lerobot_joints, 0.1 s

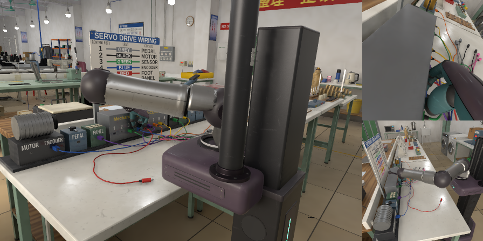R joints -41 82 -80 88 51 48 72, 617 -142 61, 26 -7 -96, -13 -99 4, 9, tips 10 37 123, 23 60 125, 7 62 125, -10 43 56, -22 42 51. Torso joints 650. Base. Camera -305 611 403, 63 -74 -25, -75 -66 4
{"j1.pos": -41.3, "j2.pos": 82.0, "j3.pos": -79.6, "j4.pos": 87.8, "j5.pos": 51.5, "j6.pos": 47.9, "j7.pos": 71.6, "grip.pos": 10, "thumb_x.pos": 9.7, "thumb_y.pos": 36.6, "thumb_z.pos": 123.4, "index_x.pos": 22.5, "index_y.pos": 59.8, "index_z.pos": 125.1, "middle_x.pos": 6.6, "middle_y.pos": 62.1, "middle_z.pos": 125.2, "ring_x.pos": -9.7, "ring_y.pos": 43.2, "ring_z.pos": 55.7, "little_x.pos": -21.8, "little_y.pos": 42.1, "little_z.pos": 51.0, "t1.pos": 649.8, "forward.pos": 0.0, "left.pos": 0.0, "turn_left.pos": 0.0}

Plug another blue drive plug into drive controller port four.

{"j1.pos": -41.8, "j2.pos": 79.8, "j3.pos": -77.7, "j4.pos": 91.0, "j5.pos": 53.6, "j6.pos": 42.4, "j7.pos": 64.0, "grip.pos": 0, "thumb_x.pos": 19.0, "thumb_y.pos": 67.3, "thumb_z.pos": 109.0, "index_x.pos": 20.6, "index_y.pos": 44.3, "index_z.pos": 119.0, "middle_x.pos": 5.6, "middle_y.pos": 46.1, "middle_z.pos": 118.2, "ring_x.pos": -10.2, "ring_y.pos": 42.7, "ring_z.pos": 55.7, "little_x.pos": -21.3, "little_y.pos": 41.5, "little_z.pos": 51.2, "t1.pos": 649.5, "forward.pos": -0.1, "left.pos": 0.1, "turn_left.pos": 0.0}
